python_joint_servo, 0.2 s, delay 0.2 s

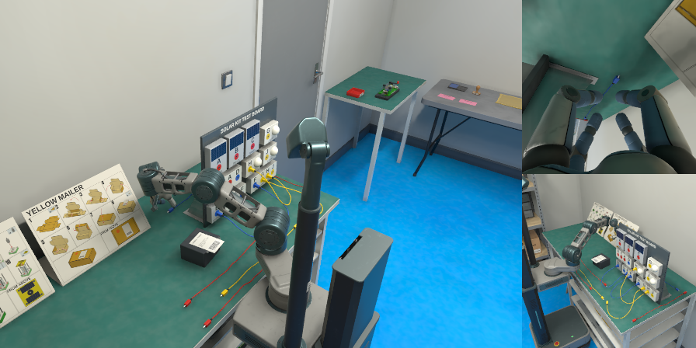R joints 32 -56 52 54 66 51 -20, 730 -86 134, 27 -51 -82, 90 -16 40, 40, tips 0 -29 157, 29 0 158, 0 30 158, -30 0 157. Torso joints 584. Base. Camera -444 914 1214, 49 -69 -53, -80 -60 4
arm.servo_j([0.553, -0.980, 0.904, 0.943, 1.147, 0.889, -0.353])
arm.gripper.move(0.040)
arm.move_thumb(0.000, -0.029, 0.157)
arm.move_index(0.029, 0.000, 0.158)
arm.move_middle(0.000, 0.030, 0.158)
arm.move_ring(-0.030, 0.000, 0.157)
torso.move(0.584)
base.move(0.000, 0.000, 0.000)

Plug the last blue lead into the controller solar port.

arm.servo_j([0.287, -0.515, 1.076, 0.730, 1.078, 0.894, -0.407])
arm.gripper.move(0.041)
arm.move_index(0.028, 0.000, 0.159)
arm.move_middle(0.000, 0.030, 0.157)
